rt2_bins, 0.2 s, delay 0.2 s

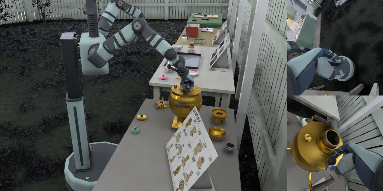R 562 -340 975, -15 -5 -99, 93 33 -16, 34, tips 12 16 104, 20 62 105, 5 62 105, -8 34 55. L 349 430 1076, 13 0 -99, 99 5 13, 35, tips 13 -15 104, 20 -63 105, 6 -63 106, -8 -33 55. Base. Camera 90 -1658 1611, 15 89 -44, 99 -17 0

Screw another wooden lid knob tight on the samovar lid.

0 128 127 127 128 128 128 167 128 131 128 127 125 128 128 125 128 128 128 128 128 128 128 128 128 128 143 128 128 128 128 128 128 128 128 128 128 128 128 128 128 128
